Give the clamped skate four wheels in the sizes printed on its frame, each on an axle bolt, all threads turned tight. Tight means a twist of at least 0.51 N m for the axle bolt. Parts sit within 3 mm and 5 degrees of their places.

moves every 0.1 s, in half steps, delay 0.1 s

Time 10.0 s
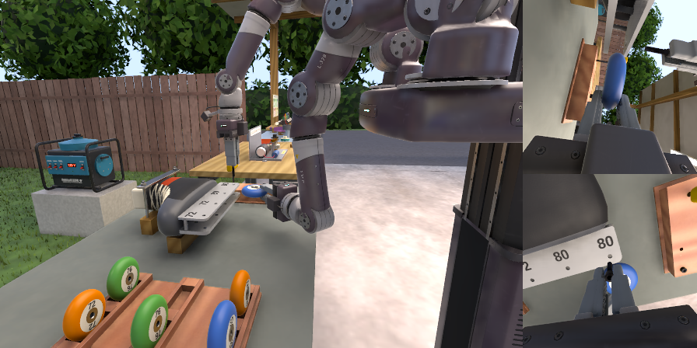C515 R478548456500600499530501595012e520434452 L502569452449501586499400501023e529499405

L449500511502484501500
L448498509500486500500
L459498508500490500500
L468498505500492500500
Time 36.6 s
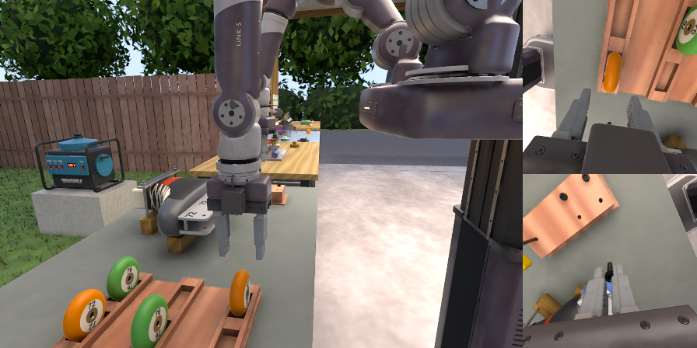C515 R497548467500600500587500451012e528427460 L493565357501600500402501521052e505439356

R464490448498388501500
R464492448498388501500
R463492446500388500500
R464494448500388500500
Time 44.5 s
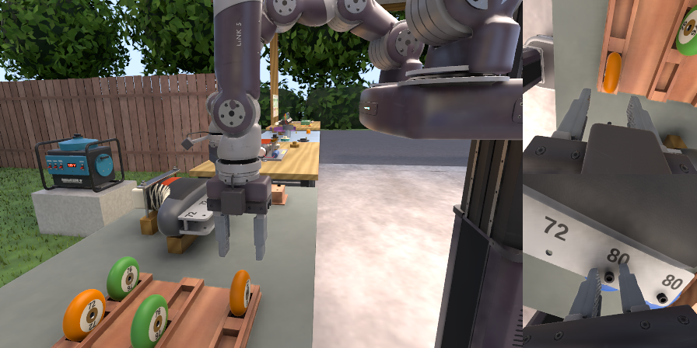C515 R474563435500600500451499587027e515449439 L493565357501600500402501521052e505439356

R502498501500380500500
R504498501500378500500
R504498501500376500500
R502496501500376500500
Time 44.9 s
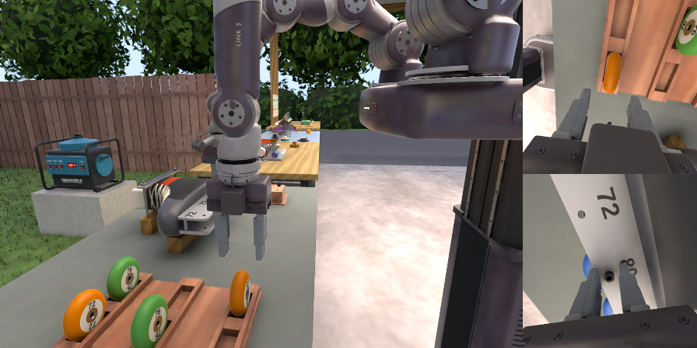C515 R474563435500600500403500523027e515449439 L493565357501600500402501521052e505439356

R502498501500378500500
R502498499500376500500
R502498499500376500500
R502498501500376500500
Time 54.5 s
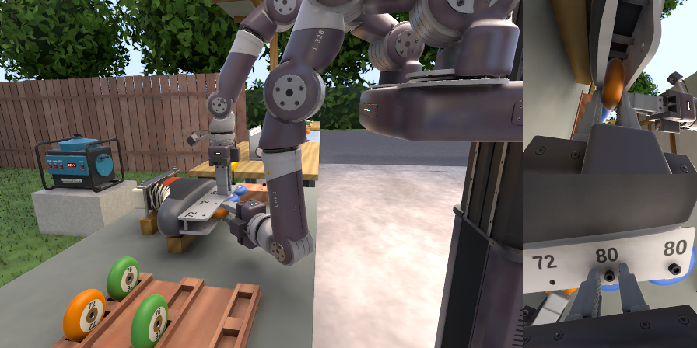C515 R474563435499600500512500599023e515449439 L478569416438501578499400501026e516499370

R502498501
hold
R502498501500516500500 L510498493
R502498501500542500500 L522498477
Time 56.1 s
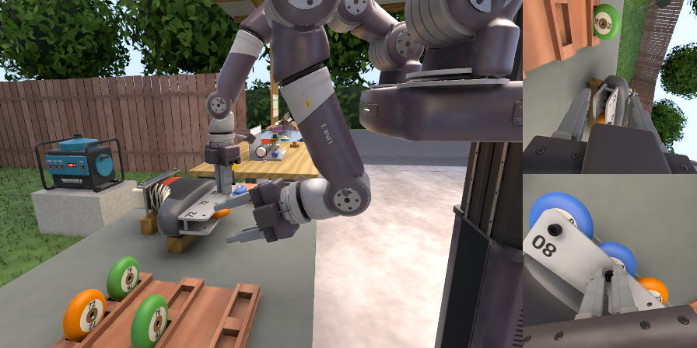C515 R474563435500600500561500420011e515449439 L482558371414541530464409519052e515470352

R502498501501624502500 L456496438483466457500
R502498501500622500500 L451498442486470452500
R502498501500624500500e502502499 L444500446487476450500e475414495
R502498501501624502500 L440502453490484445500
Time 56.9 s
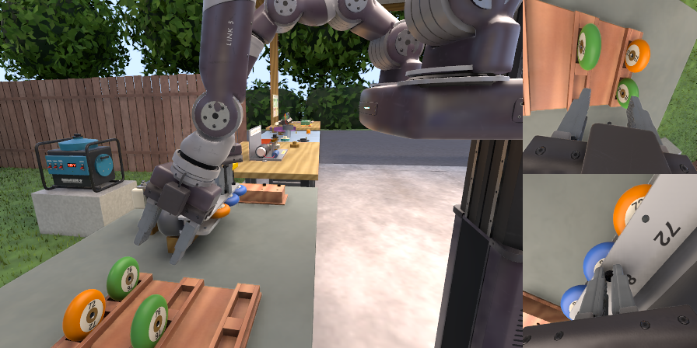C515 R474563435500600500410500457011e515449439 L458560349459591499410460517052e506441351

R502498501500612500500 L437510484499504448500
R502498501500616500500 L426514483501506454500
R502498501500622500500 L420516484501506460500
R502498501500624500500 L433516491499502477500
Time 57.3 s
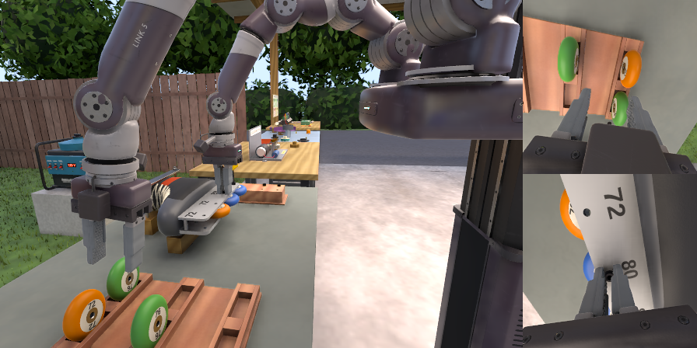C515 R474563435500600500407500538011e515449439 L443563345493600500402493520052e495450349

R502498501500618500500 L453514497500500492500
R502498501500598500500 L480508502499500498500
R502498501500572500500 L496500501
R502498501500538500500
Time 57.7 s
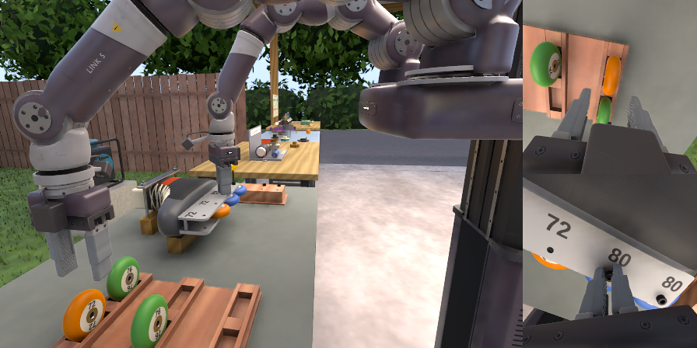C515 R474563435500600500460500592011e516449439 L434566344502600500402502520052e490466348

R502498501500514500515
hold
hold
hold
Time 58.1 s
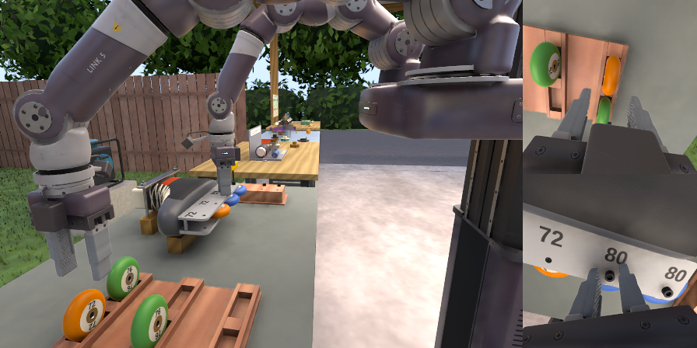C515 R474563435500600500470500595026e516449439 L434565344501600500402501520052e490466348

R504492507500498500506
R511472524500494500500
R522454546500482500500
R535458573500454500500
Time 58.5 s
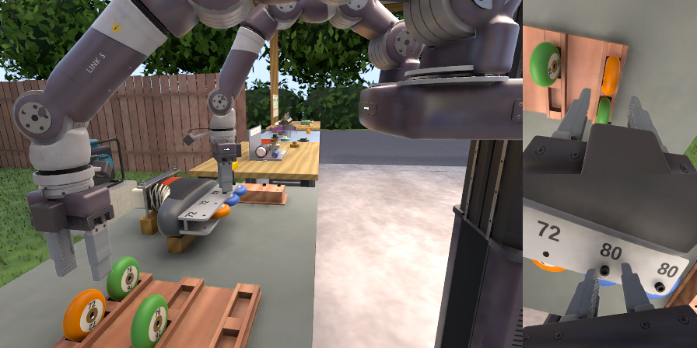C515 R475560438499600500467500594032e516447440 L434566344501600500402501520052e490466348

R543472594500424500500
R544486604500404500500 L503498503
R544496604502394499500
R543504600502392499500
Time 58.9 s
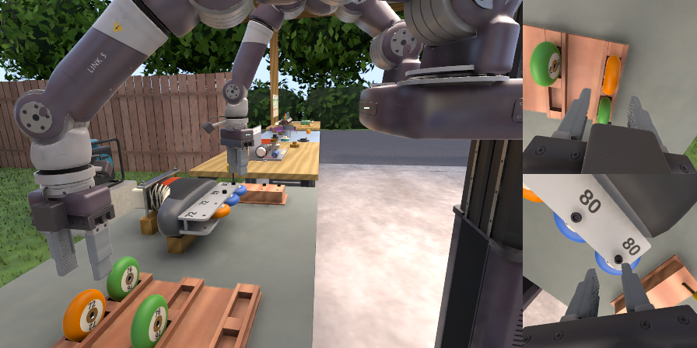C515 R483555457499600500422499563032e521438451 L434566345501600500402501520052e490466348

R544510597502392499500
R544514597502392499500
R542518598502392499500
R542524598501392498500
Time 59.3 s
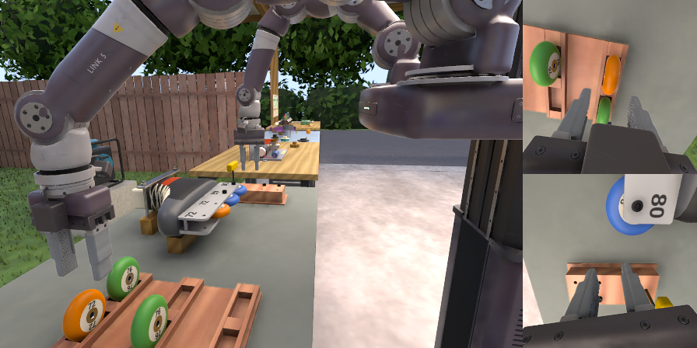C515 R491557477499600500400499490032e524438465 L434566345501600500402501520052e490466348

R542532596502394499500
R540542592502404499500
R536550583502420499500
R526552559502450499500
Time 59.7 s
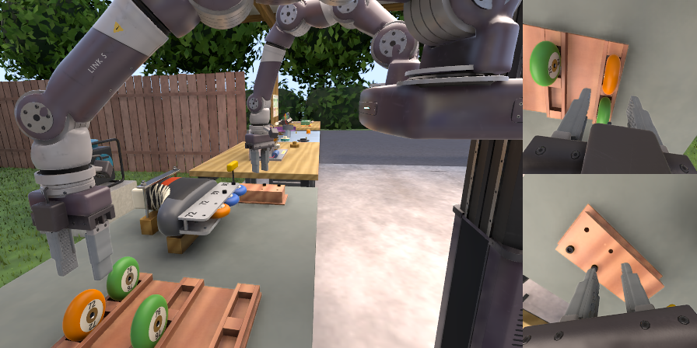C515 R499565497499600500431499427032e527444479 L434566345501600500402501520052e490466348

R516544531502478499500
R508526512502492499500
hold
hold
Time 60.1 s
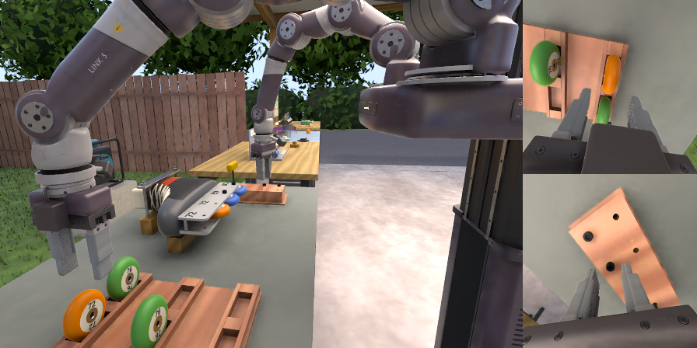C515 R502572503500600500444500417032e528452485 L434566345501600499402501520052e490466348

hold
hold
hold
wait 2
R501514498 L504496499
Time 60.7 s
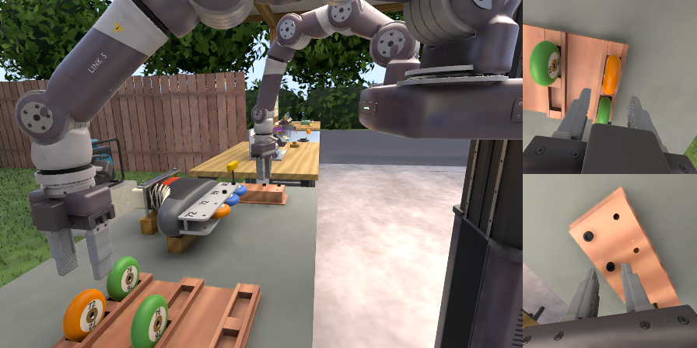C515 R502572503500600501444500417032e528452485 L434566345501600499402501520052e490466348

R501530498
R502534499
R502526499499500502500
R500514500 L502498499
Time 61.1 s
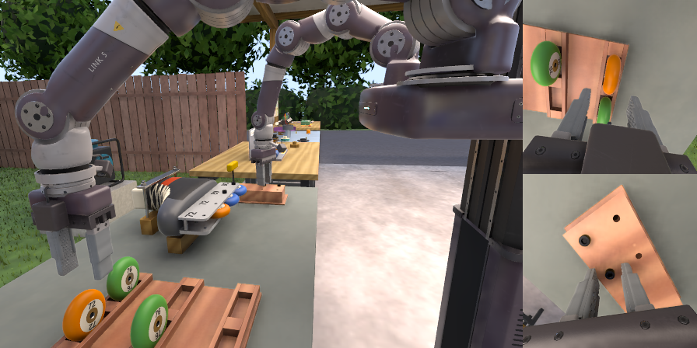C515 R502578503500600500444500417032e527456486 L434565345501600499402501520052e490466348

R502504499500500500468
hold
hold
hold
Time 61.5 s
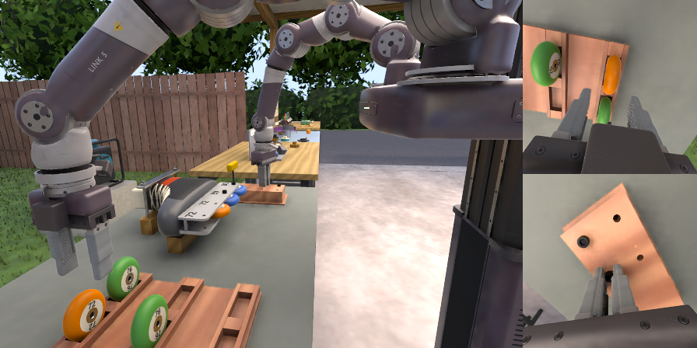C515 R502579503500600500444500417012e527458486 L434565345501600499402501520052e490466348

R502494499
R502474499
R502448499
R502432499
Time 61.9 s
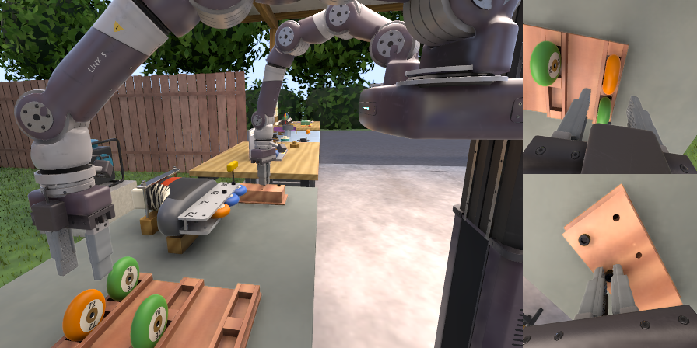C515 R502576503499600500444500417012e527456486 L434565345501600499402501520052e490466348

R502426493500496500500
R493420471500480500500
R484420446500458500500
R476434428499426498500
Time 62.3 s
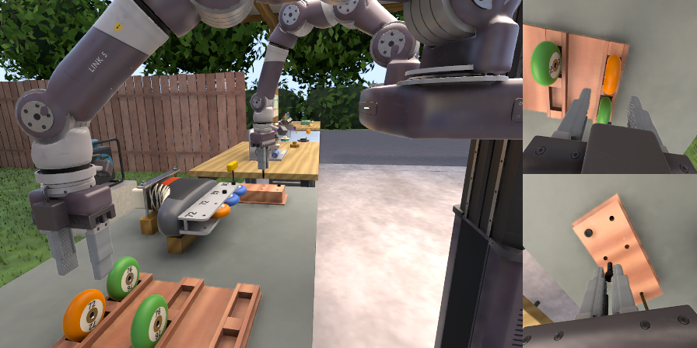C515 R500560499499600501452500412012e530443483 L434565345501600499402501520052e490466348

R474454420499402498500
R474468420498392499500
R475476424498388501500
R475480424498386501500
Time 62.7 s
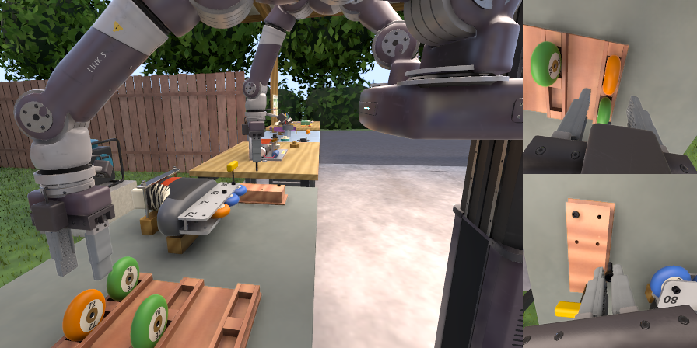C515 R495551484500600500518501402012e529434471 L434565344501600499402501520052e490466348

R476482422500386500500
R474484422500388500500
R474486422498388501500
R475488424498388499500
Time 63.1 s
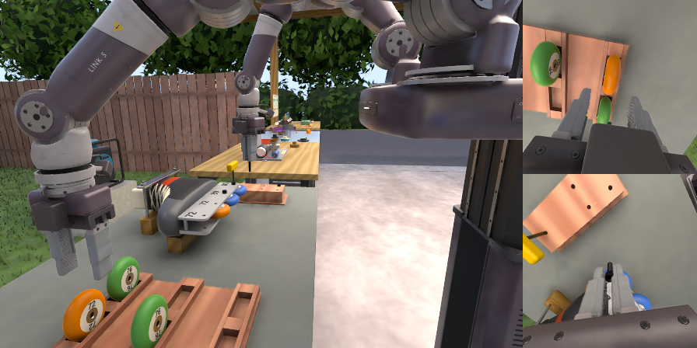C515 R489548467500600501584501446012e527431460 L434565345501600499402501520052e490466348

R476488426500390500500
R475490424500388500500
R475492424498388501500
R473494425498388501500
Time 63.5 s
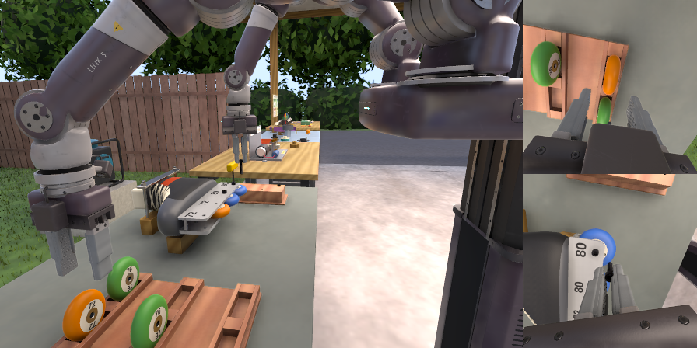C515 R484546451500600501597500524012e525431450 L434565344501600499402501520052e490466348

R473496425498388501500
R475496424498390501500
R474498422498392501500
R470500413498398501500
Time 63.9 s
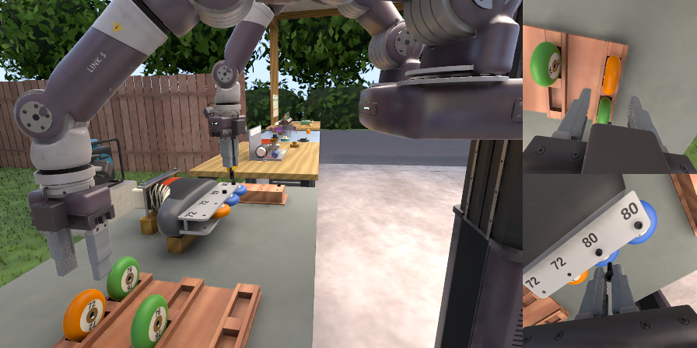C515 R478545435500600501550499587012e523433440 L434565344501600499402501520052e490466348

R470506409498412501500
R474512420498440501500
R480516441499470502500
R491510471499490502500
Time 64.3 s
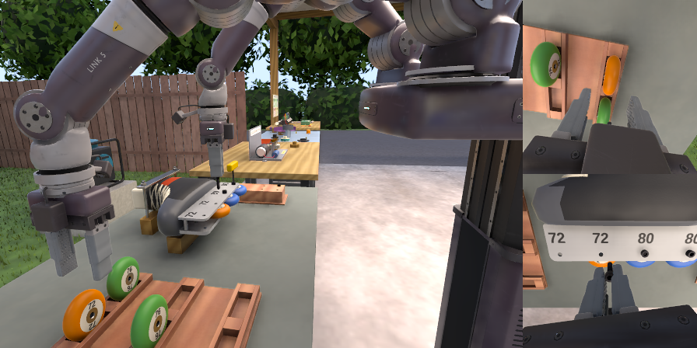C515 R472547418500600501498499600012e520439430 L434565344501600500402501520052e490466348

hold
hold
R503498503
R502500501
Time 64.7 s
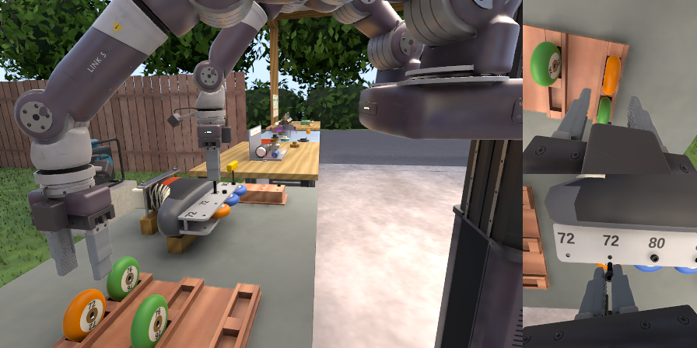C515 R471548415499600500496500600012e520441428 L434565345501600500402501520052e490466348

R501510502
R501522502
R501524504500502500500
R501520502
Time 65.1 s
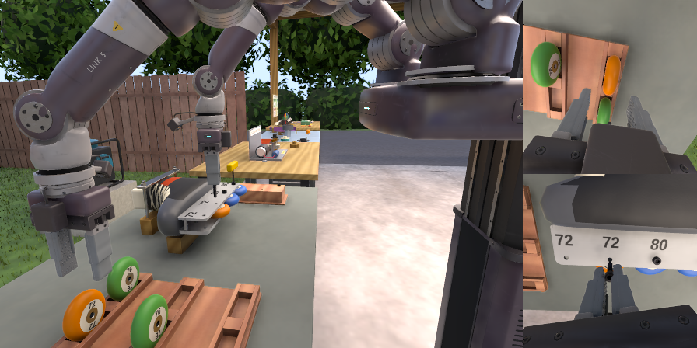C515 R471551415500600500496500600012e519443427 L434565344501600500402501520052e490466348

R502518501
R502516501
R502516501
R502514501
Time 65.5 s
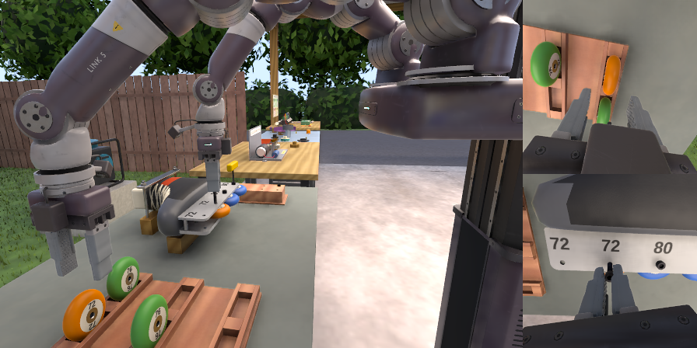C515 R471555415500600500497500600012e518446427 L434565344501600500402501520052e490466348

R502508501
hold
hold
hold
R502510501
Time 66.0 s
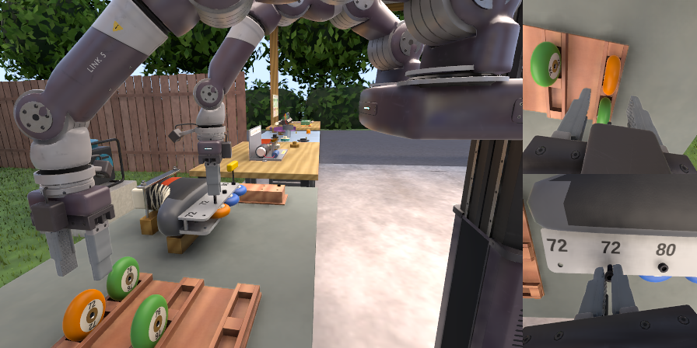C515 R471557415500600500497500600012e517448427 L434565344501600500402501520052e490466348

R502522501
R502528501 L502498501
R502526501
R502516501
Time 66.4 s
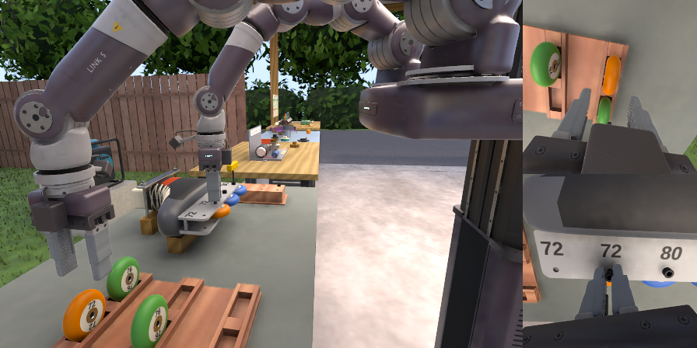C515 R471562415500600500497500600012e516451427 L434566344501600500402501520052e490466348

R502504501498504501500
R501502502500528500500
R501502502500556500500
R501502502500588500500
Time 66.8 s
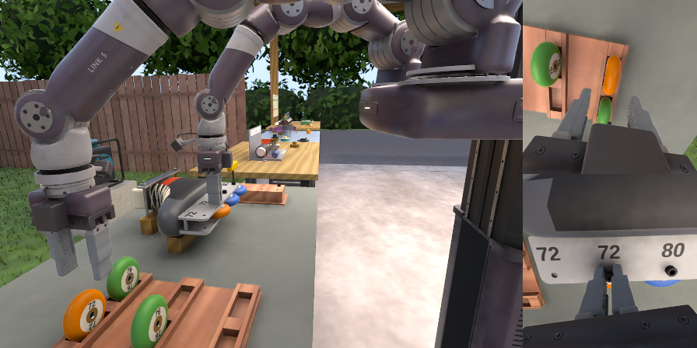C515 R471563415500600500510500600012e516453427 L434565344501600500402501520052e490466348

R501502502500612500500
R502502501501622502500
R502502501501624502500
R502502501500626500500
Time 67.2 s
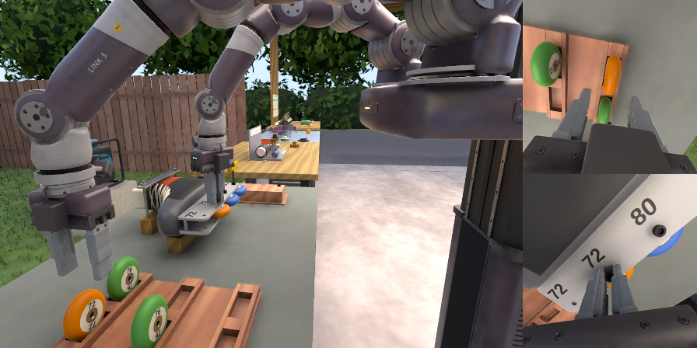C515 R471563415500600500577500564012e516453427 L434565344501600500402501520052e490466348

R502502501500624500500
R502502501500624500500
R502502501500626500500
R502502501501626502500
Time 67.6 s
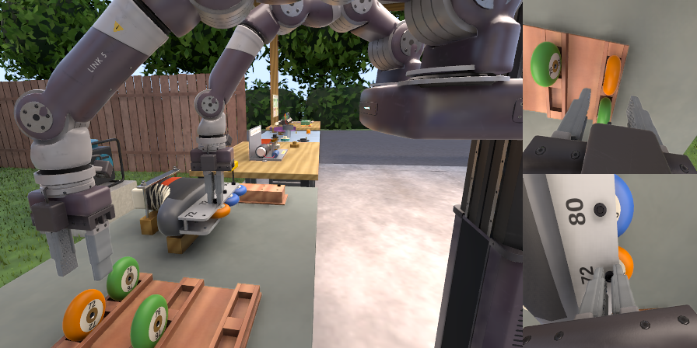C515 R471563415500600500598500480012e516453427 L434565344501600500402501520052e490466348

R502502501501624502500
R502502501500624500500
R502502501500626500500
R502502501501624502500
